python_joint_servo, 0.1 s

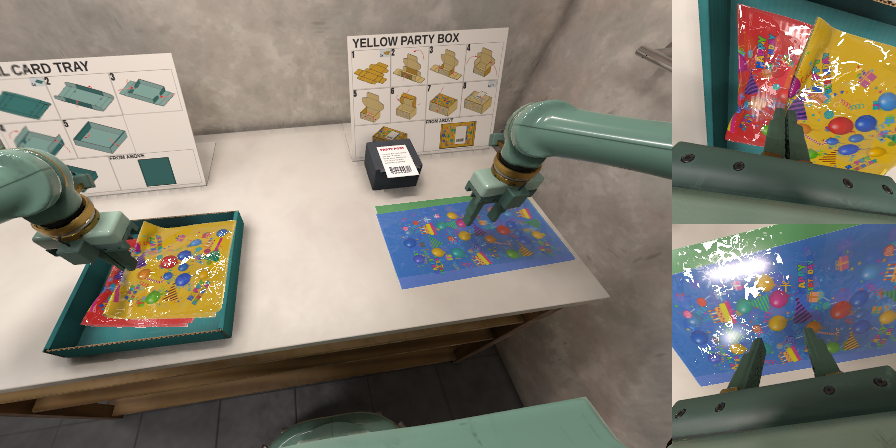R joints 95 65 -100 103 112 -93 63, 477 -362 849, -1 -1 -100, 5 -100 1, 47. L joints 79 65 -79 108 111 -102 72, 463 340 850, 0 0 -100, -3 -100 0, 2. Torso joints 267. Base. Head -8 53. Camera 169 -10 1293, 60 -8 -80, -14 -99 0
right.servo_j([1.666, 1.134, -1.738, 1.795, 1.959, -1.615, 1.106])
right.gripper.move(0.047)
left.servo_j([1.374, 1.140, -1.375, 1.889, 1.929, -1.779, 1.264])
left.gripper.move(0.002)
torso.move(0.267)
base.move(0.000, 0.000, 0.000)
head.move(-0.138, 0.924)

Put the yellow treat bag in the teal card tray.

left.servo_j([1.312, 1.168, -1.367, 1.835, 1.867, -1.704, 1.155])
left.gripper.move(0.003)
head.move(-0.140, 0.924)
